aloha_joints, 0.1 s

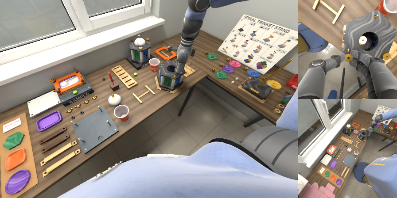R joints 128 49 -128 128 -69 14 -167, 597 -292 173, -1 0 -100, 87 -49 -1, 13, tips 0 -18 176, 15 18 178, -15 17 178. Torso joints 606. Base. Camera 125 -20 650, 55 -10 -83, -19 -98 0
[2.231, 0.861, -2.241, 2.241, -1.208, 0.241, -2.922, 0.08, 0.000, -0.018, 0.176, 0.015, 0.018, 0.178, -0.015, 0.017, 0.178, 0.606, 0.000, 0.000, 0.000]

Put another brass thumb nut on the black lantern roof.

[2.227, 0.858, -2.239, 2.236, -1.206, 0.243, -2.912, 0.00, 0.000, -0.008, 0.173, 0.015, 0.009, 0.176, -0.015, 0.010, 0.175, 0.606, 0.000, 0.000, 0.000]
